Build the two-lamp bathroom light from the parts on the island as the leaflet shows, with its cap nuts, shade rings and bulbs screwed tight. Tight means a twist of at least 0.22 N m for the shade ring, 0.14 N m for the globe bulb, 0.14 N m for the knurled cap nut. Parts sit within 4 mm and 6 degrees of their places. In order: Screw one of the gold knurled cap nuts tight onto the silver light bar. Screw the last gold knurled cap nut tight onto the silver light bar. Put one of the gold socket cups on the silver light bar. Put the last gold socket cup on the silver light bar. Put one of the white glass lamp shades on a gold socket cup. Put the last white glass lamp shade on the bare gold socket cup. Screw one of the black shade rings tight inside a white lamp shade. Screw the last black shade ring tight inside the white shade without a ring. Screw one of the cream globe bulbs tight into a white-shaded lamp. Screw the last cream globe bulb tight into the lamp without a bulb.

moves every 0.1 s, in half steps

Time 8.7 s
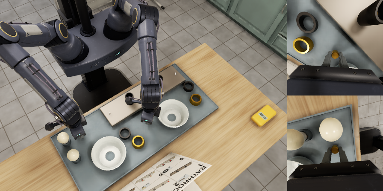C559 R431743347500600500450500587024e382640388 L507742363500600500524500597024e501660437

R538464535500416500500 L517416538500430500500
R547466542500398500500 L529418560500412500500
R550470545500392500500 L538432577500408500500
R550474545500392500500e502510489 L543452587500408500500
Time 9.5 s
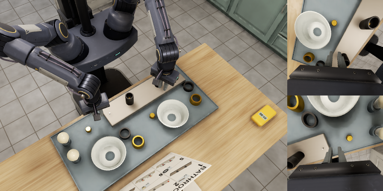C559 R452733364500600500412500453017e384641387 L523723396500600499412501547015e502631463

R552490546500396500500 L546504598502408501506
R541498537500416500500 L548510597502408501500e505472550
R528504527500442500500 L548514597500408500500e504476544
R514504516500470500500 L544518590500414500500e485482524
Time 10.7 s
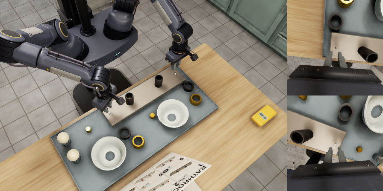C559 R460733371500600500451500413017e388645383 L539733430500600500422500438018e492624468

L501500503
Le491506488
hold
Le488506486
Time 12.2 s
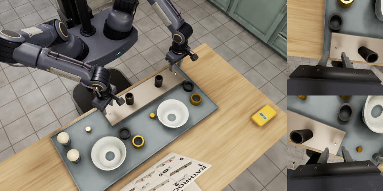C559 R460733371500600500451500413042e388645383 L540733429500600500422500438042e489625465

R467498473500532500500 L492466486500522500500e476498497
R446496458500556500500 L477458460500548500500e481496500
R434498446500574500500 L466460437500572500500
R429502440498582499500 L458470418500584500500
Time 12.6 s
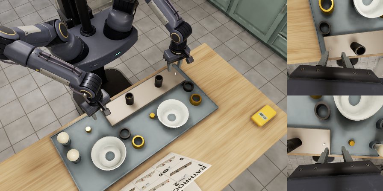C559 R450733363500600500423500436042e382642386 L536725421500600500406500466042e486625466

R432506442500580500500 L455482409500590500500
R451508461500558500500 L453494408500590500500
R468510476500536500500 L453500408500592500500e518526466
R486506489499518502500 L453508408500592500500e519534460
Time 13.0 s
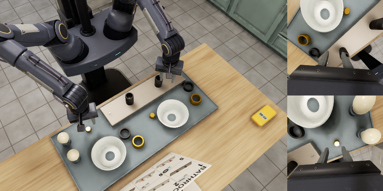C559 R440734354500600500404500473042e378641388 L527723404500600500402500522042e487629460

R495502497499508502500 L454512406497592501500e515542453
R499500502 L454518406497592501500
L454524411499592502500
L457530420500586500500
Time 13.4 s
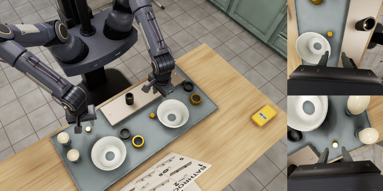C559 R438735353500600500402500479042e378641388 L517726384500600500438500578042e490638450

L464536429499580502500
L477534453497556501500
L488528477497532501500
L494516494498514499500
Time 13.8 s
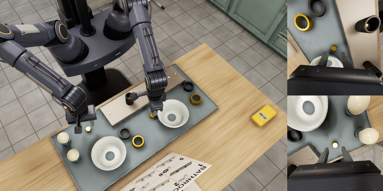C559 R438735353500600500402500479042e378641388 L511734371500600500484500599042e491648442

L498506499
L499500502500502500500
hold
hold
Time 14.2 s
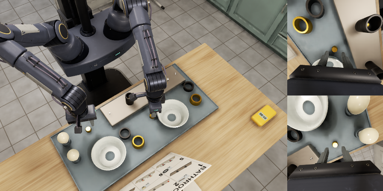C559 R438735353500600500402500479042e378641388 L510735370500600500487500599042e491649441

L501500503
hold
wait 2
R501514503 L501514503
R501530503 L501528503
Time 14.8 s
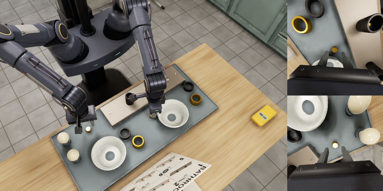C559 R438737353500600500402500479042e378642388 L511737370500600500486500599042e491649441

R498540503e501524479 L499542502
R498542503 L499542502
R498538503 L499538502
R502530504 L501530503
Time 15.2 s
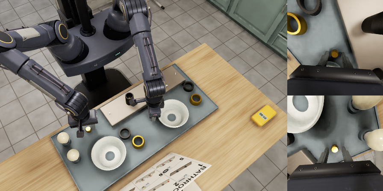C559 R438746353500600500402500479042e379646384 L510746370500600500487500599042e491653439

R502514504 L501516503
L501504503
R499498502
R499498502498500499475 L501498503500500500476
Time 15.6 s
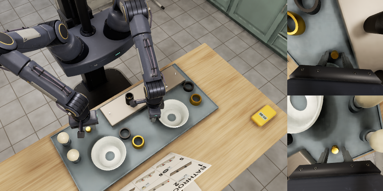C559 R438747353500600500402500479042e379647383 L510747370500600500486500599042e492654438

hold
hold
hold
hold
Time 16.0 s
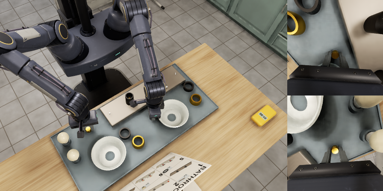C559 R438747353500600500402500479024e379647384 L510747370500600500486500599024e492654438

R501498503
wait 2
R502484504500498500490 L501480503498500499492
R508470507500494500500 L501458503
R523460521500474500500 L500432504499496502500
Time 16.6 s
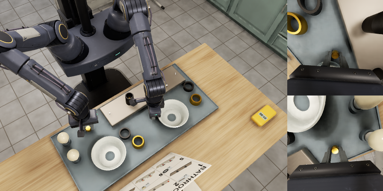C559 R439745353500600500403500477024e379645384 L510744370500600500487500599024e491652439

R539458536500454500500 L504416509502488501500
R556456550500438500500 L514414527500464500500
R564458560500428500500 L524426550500438500500
R566464561500430500500 L536448576500418500500
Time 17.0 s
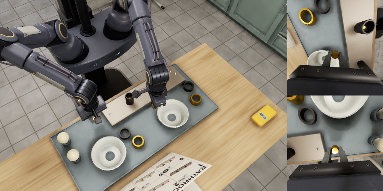C559 R449736362500600500420500440024e382643385 L513728375500600500462500593024e490642446

R563472555500436500500 L543462591500408500500
R546486540500452500500 L548480602500406500500
R528496527500470500500 L550492603502406501500
R515502514500486500500 L548502602502406501500
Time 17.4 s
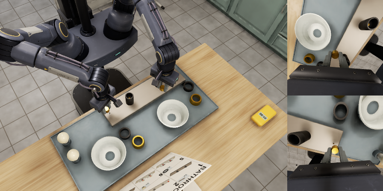C559 R459733370500600500445500416024e388644384 L521723392500600499417500556024e489631458

R506500509 L550508603500406500500
L548514602501406498500
R501498503500500500500 L547518599501408498500
L546526594500410500500
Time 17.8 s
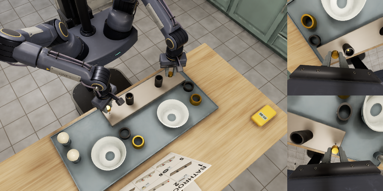C559 R460733371500600500449500414024e389644384 L533726416500600500402500482024e488625465

L541532586500416500500
L530532563502440501500e494510482
L516526535500464500500e486516473
L507516516501484498500
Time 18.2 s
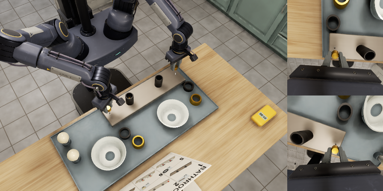C559 R460733371500600500449500414024e389645383 L539732429500600500420500440024e487626464

L501506505501494498500
L501500503
hold
hold
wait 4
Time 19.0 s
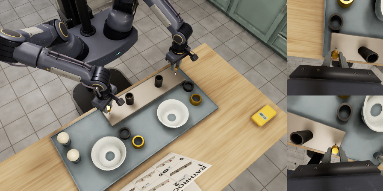C559 R460733371500600500449500414024e389645383 L540733429500600500421500438024e486627463

hold
R502510497 L502508497
R506520494 L505516491
R506526494 L506520490
R503524499e504520486 L501518494
